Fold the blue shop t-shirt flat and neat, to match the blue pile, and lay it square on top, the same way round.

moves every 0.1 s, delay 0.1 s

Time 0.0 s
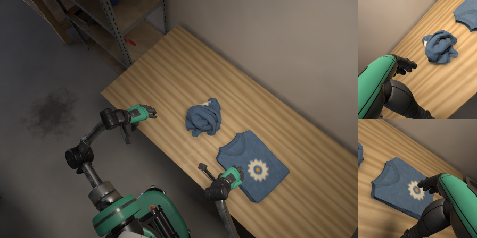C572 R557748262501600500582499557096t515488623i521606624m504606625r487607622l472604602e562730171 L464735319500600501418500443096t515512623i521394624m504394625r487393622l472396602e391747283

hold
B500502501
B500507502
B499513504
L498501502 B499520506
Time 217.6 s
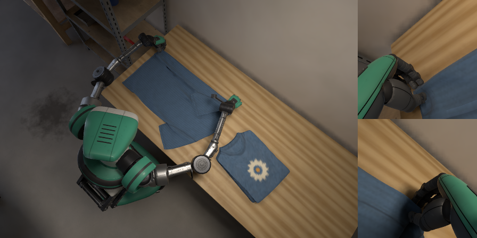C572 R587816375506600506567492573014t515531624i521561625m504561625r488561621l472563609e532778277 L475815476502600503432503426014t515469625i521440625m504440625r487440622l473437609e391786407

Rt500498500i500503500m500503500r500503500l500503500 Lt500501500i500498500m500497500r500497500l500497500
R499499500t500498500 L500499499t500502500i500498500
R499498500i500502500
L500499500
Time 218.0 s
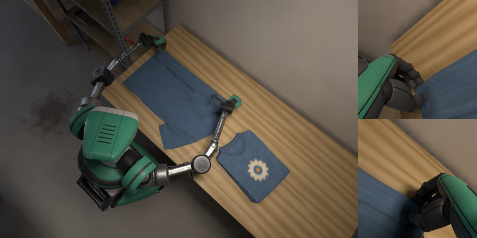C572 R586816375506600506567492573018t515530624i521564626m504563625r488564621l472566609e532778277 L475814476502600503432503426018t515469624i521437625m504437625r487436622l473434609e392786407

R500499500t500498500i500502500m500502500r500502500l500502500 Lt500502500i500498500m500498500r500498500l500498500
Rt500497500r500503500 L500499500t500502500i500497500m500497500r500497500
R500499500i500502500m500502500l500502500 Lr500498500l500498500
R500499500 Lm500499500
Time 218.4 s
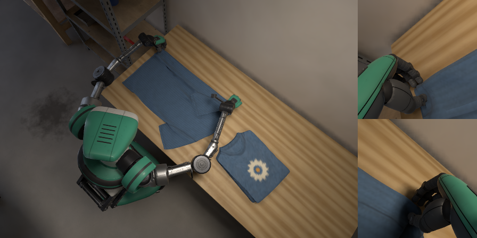C572 R586815375506600506567492573022t515528624i521565626m504565625r488566621l472568609e532777277 L475814477502600502432503426022t515472624i521435625m504435625r487434622l473432609e392786407

Rt501498500i500502500m500502500r500502500l500502500 L500499500t501502500i500498500m500498500r500498500l500498500
Rt501498500i500503500m500503500r500502500l500503500 Lt501503500i500498500m500498500l500497500
R500499500 L500498500i500498500r500498500
Rt500499500i500501500m500501500
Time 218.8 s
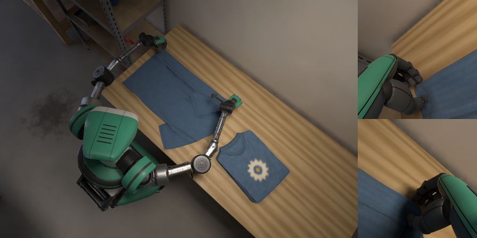C572 R586815375506600506567492573028t515526624i521568625m504568625r487569621l472571609e532777277 L475814477502600503432503426027t515474624i521432625m504432625r487431622l472429609e392786407

Rt500497500i500502500m500502500r500502500l500502500 Lt500502500i500498500m500498500r500498500l500498500
Ri500502500m500502500r500503500l500503500 Lt500503500i500497500m500497500r500497500l500498500
Ri500502500m500502500 Ll500498500
R500499500
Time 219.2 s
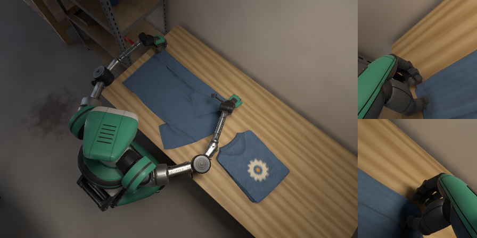C572 R587815375506600506567492573032t515523624i521570626m504571625r487571621l472573609e532777277 L475814477502600503432503426033t515477624i521429625m504429625r487429622l472427609e392785407

hold
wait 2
R500494499501499500500 L500495500501500499500
R499488499501499499500e501493497 L500489499502500498500
R498481499502500498500 L499483499504499497500
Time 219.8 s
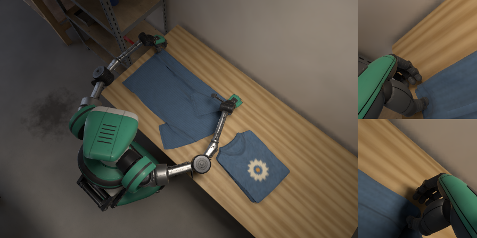C572 R587814375506600507567491574033t515523624i521571626m504571625r487572621l472574609e532777277 L476813477503600503432505426034t515478624i521429626m504429625r487428622l472426609e392785407

R497477500502500498500 L499479499505499496500
R496474500502500498500 L499477498504500496500
R495474500502500498500 L498476497503500496500
R490476497 L495477495
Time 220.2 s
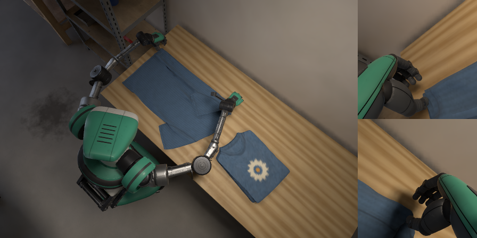C572 R585804376509599510567487574033t515523624i521571626m504571625r487572621l472574609e533774276 L475804476508599509433512426034t515478624i521429626m504429625r487428622l472426609e388785408

R484478494 L493478493
R477479491 L489480489
R473482489 L486482486
R471486487e501493481 L485486485e480496501
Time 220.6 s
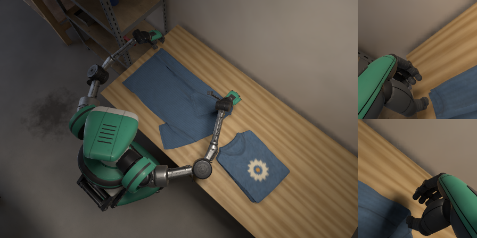C572 R578796373510599510566486573033t515523624i521571626m504571625r487572621l472574609e533771271 L472796473510599511434514426034t515478624i521428626m504429625r487428622l472426609e384783408

R472489487e500493480 L485489485
R477493489 L488492488
R483495493 L491495491
R491499496 L496499495
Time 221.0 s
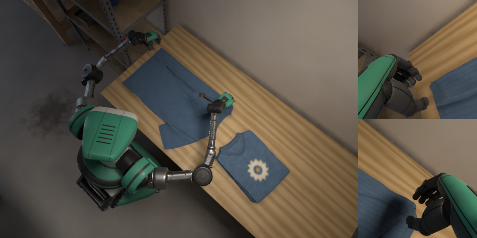C572 R568792368510599511566485573033t515523624i521571626m504571625r487572621l472574609e533769264 L466792468510599511434515426034t515478624i521428625m504429625r487428622l472426609e376782408

hold
L500499500
hold
hold
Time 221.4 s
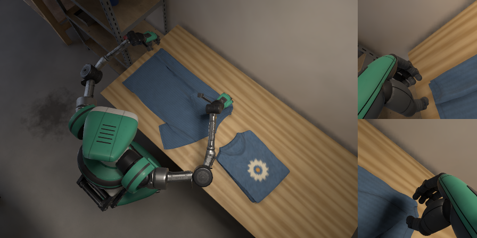C572 R567792368509599510566486573033t515523624i521571626m504571625r487572621l472574609e533769263 L466792467510599510434514426034t515478624i521428625m504429625r487428622l472426609e375782408

hold
B497501500
R500500500 B487504500
B472508500
B458512499
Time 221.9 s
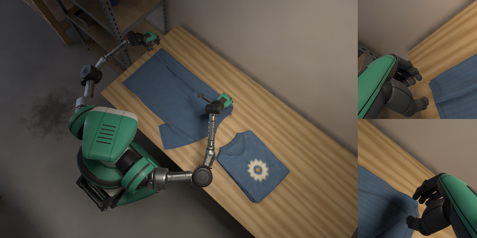C572 R566793367509599510567487573033t515523624i521571626m504571625r487572621l472574609e532769262 L465792466509599510434514426034t515478624i521428625m504429625r487428622l472426609e374782407

B448515499
B443517499
B442517500
B446516499
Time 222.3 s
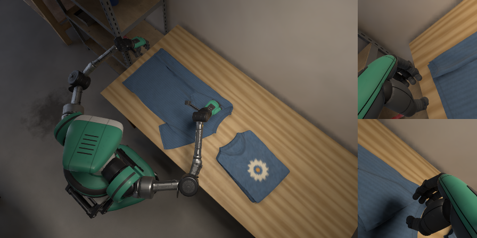C572 R547791355509599510567486573033t515523624i521571626m504571625r487572621l472574609e514769251 L447791455510599510434514427034t515478624i521428625m504429625r487428622l472426609e356782397

B454514499
B466510500
B480506500
hold
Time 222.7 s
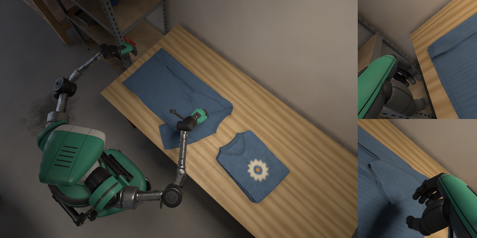C572 R530791345510599510567486573033t515523624i521571626m504571625r487572621l472574609e497769240 L429791444510599511434515427034t515478624i521428625m504429625r487428622l472426609e339782386

hold
hold
hold
hold
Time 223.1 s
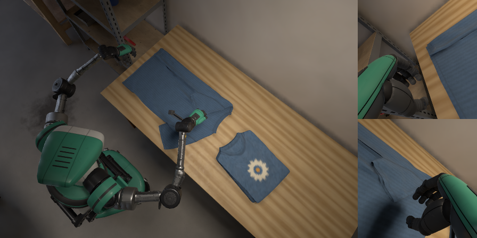C572 R530792344509599510567486573033t515523624i521571626m504571625r487572621l472574609e496769239 L429792444509599510433514427034t515478624i521428625m504429625r487428622l472426609e338782385

R496501496 L498500497
R493503494r500499500l500499500 L498503495
R487503489499499501500 L496504491499500501500
R482502485i500499500m500499500 L494503487i500501500m500501500r500501500
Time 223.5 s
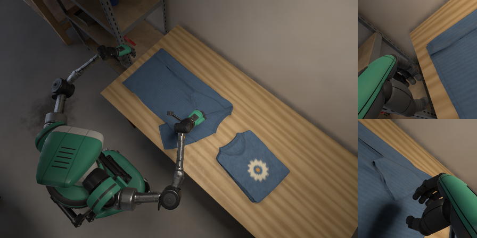C572 R528792343510599510567486573033t515523624i521571626m504571625r487572621l472574609e495769238 L428792443510599510433514427034t515478624i521428625m504429625r487428622l472426609e337782385

R478504482499499501500 L492504484499500501500
R476505480498499501500t500501500 L491505482498500501500t500499500l500501500
R474505479498498502500 L491505482498500502500
R474505479498498502500i500499500r500499500l500499500 L491505482
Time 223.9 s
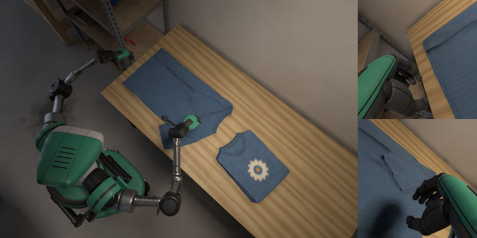C572 R519794336508599509566488574033t515523624i521570626m504570625r487571621l472573609e495770230 L425794437508599509433512426034t515478624i521429625m504429625r487429622l472426609e332783385

R474505479498498502500 L491505481499500501500
R474505479t500501500 L491505481498500501500
R474505479499498501500m500499500e495499480 L491505482
R474505479498498502500i500499500m500499500l500499500e495498481 L492504482498500502500t500499500i500501500r500501500
